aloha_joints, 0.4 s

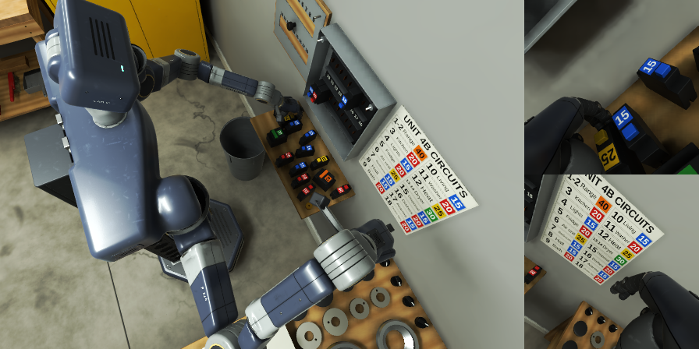R joints 89 93 -45 94 93 -97 7, 398 -439 1338, 0 0 -100, 100 0 0, 96, tips 15 -12 123, 24 105 124, 6 106 125, -10 40 66, -21 39 60. L joints 36 53 -90 71 31 -48 41, 597 138 901, 0 0 -100, -99 15 0, 69, tips 15 -6 124, 24 -90 125, 6 -90 125, -10 -40 65, -21 -39 59. Torso joints 717. Base. Camera 141 -443 1989, 20 34 -92, 90 -44 3
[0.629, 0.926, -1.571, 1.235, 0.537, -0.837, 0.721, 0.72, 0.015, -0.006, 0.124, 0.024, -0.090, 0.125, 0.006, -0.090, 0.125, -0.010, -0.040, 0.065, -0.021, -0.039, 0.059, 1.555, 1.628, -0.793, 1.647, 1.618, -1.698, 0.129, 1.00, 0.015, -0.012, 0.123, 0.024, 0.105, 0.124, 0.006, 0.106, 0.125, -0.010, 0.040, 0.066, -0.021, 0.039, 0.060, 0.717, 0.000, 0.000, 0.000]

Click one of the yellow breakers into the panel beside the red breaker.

[0.647, 0.917, -1.573, 1.257, 0.509, -0.829, 0.735, 0.55, 0.022, -0.073, 0.096, 0.022, -0.055, 0.119, 0.005, -0.056, 0.116, -0.010, -0.040, 0.061, -0.021, -0.039, 0.055, 1.553, 1.629, -0.795, 1.645, 1.617, -1.697, 0.129, 1.00, 0.015, -0.012, 0.123, 0.023, 0.106, 0.124, 0.006, 0.106, 0.125, -0.010, 0.040, 0.066, -0.021, 0.039, 0.060, 0.717, 0.000, 0.000, 0.000]
